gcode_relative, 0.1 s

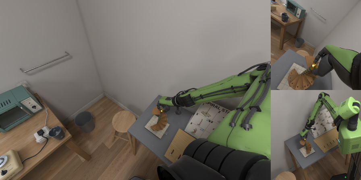R 397 -394 242, 1 0 -100, 95 31 1, 9, tips 10 31 125, 20 64 125, 7 45 69, -11 42 62. Base. Head -29 46. Camera 121 -39 859, 61 -33 -72, -48 -88 0

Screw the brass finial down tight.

G91 G1 X0.0 Y0.0 Z0.0 A0.0 B0.0 C0.0 S0.0
M100 (index) -1.0 0.2 0.1
